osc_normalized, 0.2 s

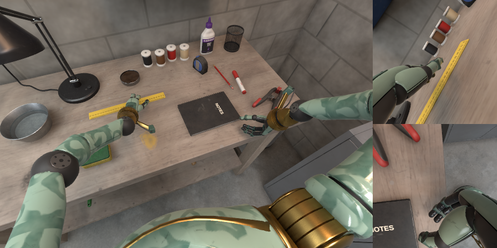R 365 -332 61, 71 52 -47, -38 -27 -88, 28, tips 13 19 105, 17 60 106, 3 60 105. L 585 15 13, 38 6 -92, -89 30 -34, 12, tips 58 -73 73, 25 -94 100, 5 -101 106. Camera 122 -28 588, 50 -18 -85, -35 -94 0

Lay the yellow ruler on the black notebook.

[0.000, 0.000, 0.000, 0.000, 0.000, 0.000, 0.31, 0.000, 0.000, 0.000, 0.000, 0.000, 0.000, 0.000, 0.000, 0.000, 0.004, 0.005, -0.004, 0.000, 0.000, 0.000, 0.71, 0.000, 0.000, 0.000, 0.000, 0.000, 0.000, 0.000, 0.000, 0.000]
